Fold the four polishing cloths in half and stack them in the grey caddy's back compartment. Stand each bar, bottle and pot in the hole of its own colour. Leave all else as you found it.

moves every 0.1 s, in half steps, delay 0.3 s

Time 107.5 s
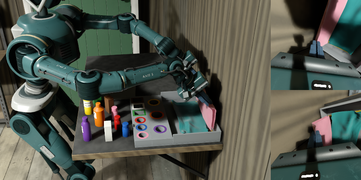C530 R565663501566575504425566495002e457623474 L562663549566575504425566495002e485616610

R489514499 L490512501
R485514500 L486512502
R481514499 L484514500
R479516499e487498483 L481516499
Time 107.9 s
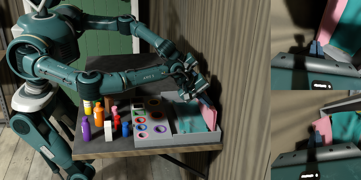C530 R565665501567574504426567495002e457625475 L562665549567574504426567495002e485617609

R479518499 L479518499
R481516499501500502500 L479518499
R479520499 L481518499501500502500
R479520499501500502500 L481520497
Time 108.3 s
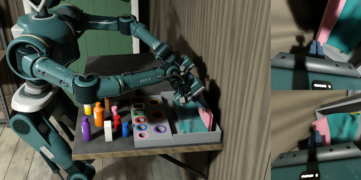C530 R562669501567574504426567495002e455625471 L559669549567574504426567495002e486618611

R481520499 L479520497
R481520499501500502500 L479520499
R481520499 L482520501501500502500
R481520499 L484520500
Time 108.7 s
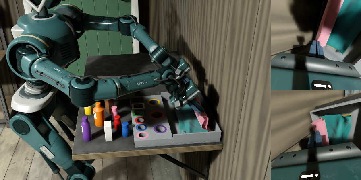C530 R557673501566575504425566495002e452626468 L555672548566575504425566495002e486620613

R481520499 L483520498499500502500
R481522499501500502500 L483520498
R483522498 L481522499
R483522498 L481522499
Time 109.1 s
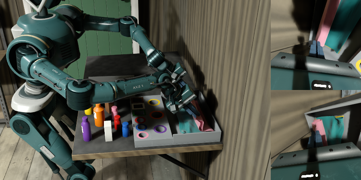C530 R553677500565575504425566495002e449628466 L550677548565576504425566495002e487621614

R482520501 L481522499501500502500
R482520501501500502500 L483520498
R481520499 L483520498
R481522497 L481520499
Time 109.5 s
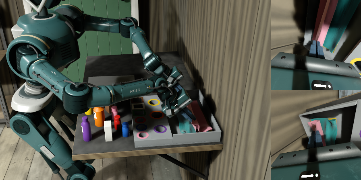C530 R550681500565576504424565496002e447630464 L547681548565576504424565495002e487623615

R481520499 L481520499
R484518500 L481520499
R484518500 L483518498
R485516500 L485516500
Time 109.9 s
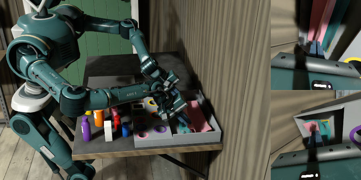C530 R545686500564577504423564496002e445631462 L543685548564577504424564495002e487625615

R487512499 L489512499
R492508500 L492508500
R496506499 L494506500
hold
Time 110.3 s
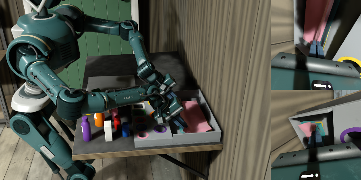C530 R542689500564577504423564496002e442633461 L539689547564577504424564495002e487627615

hold
hold
R500500500500500500514 L500500500500500500514
hold
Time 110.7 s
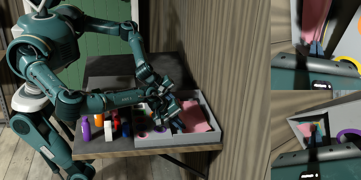C530 R541691500564577504423564496002e442634460 L538691547564577504423564495002e487627615

hold
hold
hold
hold
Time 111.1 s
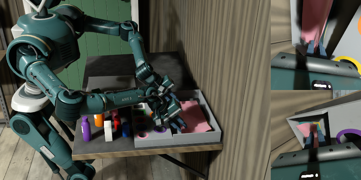C530 R541691500564577504423564496016e442634460 L538691547564577504423564495016e487627615

R498500501
R496498499499500502500 L498498499501502502500
R494496500499500504500 L494496500501502504500
R492494500499500504500 L492494500500500506500
R487492499500500506500 L487492499500500506500
R485488500500500506500 L485488500500500506500
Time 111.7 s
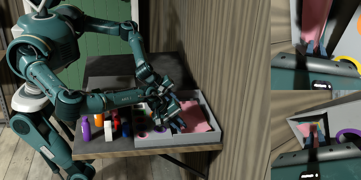C530 R540690500563577504423563495016e442633460 L537690547563577504423564496016e487627615

R485480500500500506500 L485482500500500506500
R485476498499500504500 L485476500500500506500
R483470498500500506500 L483470498500500506500
R481466499500500506504 L483466498500500506504
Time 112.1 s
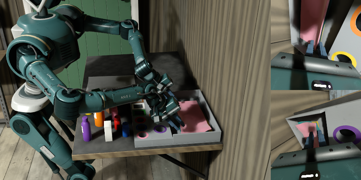C530 R538688500560580503420560495016e441632459 L535688547560580503420560495016e487626616

R480458501498500509500e497474495 L481458499500500508500
R479456499499500513506e499470496 L479452499501500512508
R481448499500500515500e501466498 L479448499500500515500
R477446500500500516504 L478446502500500516504
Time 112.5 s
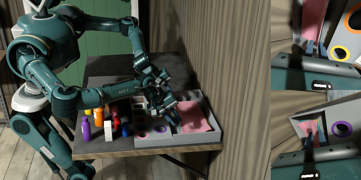C530 R534682499557582503418557495020e440629458 L531682547556583503417556495020e487623617

R473446507498500517500 L475446507498500517500
R469450514498502517504 L471450514498502517504
R462458529499502519500 L466458528500504516500
R453464541499504519503 L459464540501504518503
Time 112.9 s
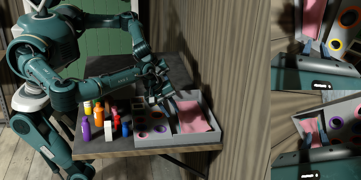C530 R529670499547588503412548495030e440622457 L527670547547588503412547495030e488617619

R443472552499506521500 L454470553499504521500
R439476559499506521503 L452474560499506521503
R438480564501506520500 L451480565501506520500
R437482566501506518500e522476521 L449484567501506520500
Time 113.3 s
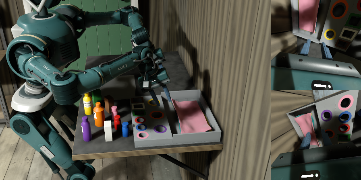C530 R520662506535593501407535497037e442617458 L519662554535594501407535497037e489612625

R437488566500508516500e525480524 L450488569501508518500
R439492568500508516504e525490522 L452492569500508516504
R442498569502508514500e528492528 L454498568502508514500
R440502570502508514500 L454502570503508512500
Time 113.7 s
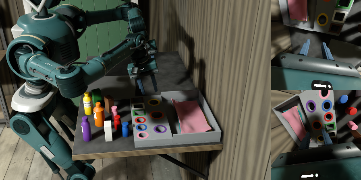C530 R507657519522597499403522501040e446613462 L508657567522598500402522502040e489611639

R440502570501508512500 L456502569503508512500
R440500570501508512504 L456502569502508514504
R440500572501508512500 L456502569502508514500
R442500569501508512500 L456502569501508512500
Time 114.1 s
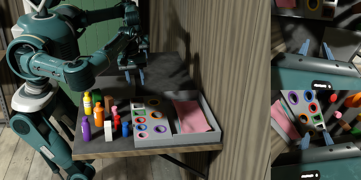C530 R494657534513599499401513507044e451611468 L498656582513599499401513508044e486612654

R448502561501508510500 L459502563501508510500
R458502552503506510500 L466500552503506510500
R470500537502504508500 L478500535502504508500
R481500522501504504503 L487500522501502504503
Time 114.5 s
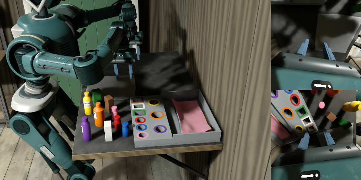C530 R481657549505600499401505514048e458610476 L488657596504600499401505514048e481614668

R490500511501502502500 L492500510501502502500
L497500503
R500500500
hold
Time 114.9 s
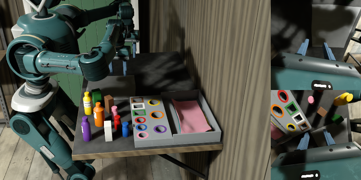C530 R476657555501600499401501517051e461610482 L484657603500600500401500517051e476615676

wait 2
B497501505
B487502519
B475504538
B466505551
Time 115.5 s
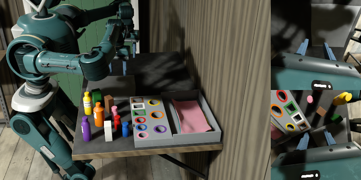C530 R475657556500600500401500517051e462610482 L484657603500600500402500517051e476615676

B464505554
B468505546
B479503530
hold
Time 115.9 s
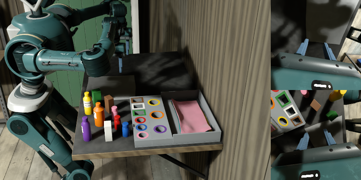C530 R469657567500600500400500507051e462610492 L473657614500600500400500508051e458615686

hold
hold
hold
hold
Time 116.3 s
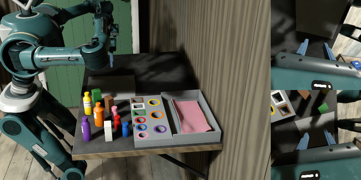C530 R459657577501600499400501498051e460610502 L459656625500600500400500498051e438615695

hold
hold
R500508500 L500508500
R500516500 L500518500
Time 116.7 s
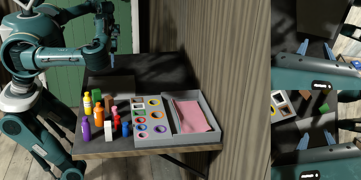C530 R461657576500600500400500498051e461610501 L460657624500600500400500499051e439615695

R500532500 L498534501
R501546502 L499548502500498500500
R502560501500498500500 L499560502
R502568501 L498568501500498500500
